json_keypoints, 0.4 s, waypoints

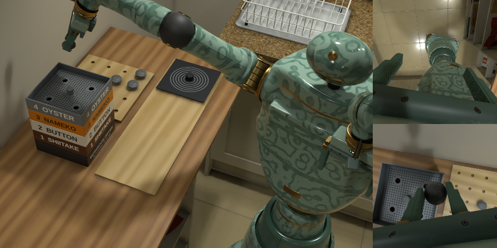R 333 -746 327, 29 -36 -89, -77 -64 0, 39. L 309 162 377, 0 0 -100, 0 -100 0, 110. Base. Camera 1183 330 1327, -57 -41 -71, -62 78 5
{"right": {"points": [297.4, -703.1, 433.3, 355.3, -727.3, 326.8, 310.0, -764.8, 327.0]}, "left": {"points": [308.8, 161.9, 497.2, 308.8, 96.7, 377.3, 308.4, 226.7, 377.1]}, "base": [0.0, 0.0, 0.000]}

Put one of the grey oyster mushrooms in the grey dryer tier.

{"right": {"points": [382.7, -600.6, 381.7, 444.7, -603.2, 275.1, 416.6, -653.0, 275.3]}, "left": {"points": [308.8, 162.2, 497.1, 308.7, 96.9, 377.3, 308.4, 226.9, 377.0]}, "base": [0.0, -0.1, 0.001]}
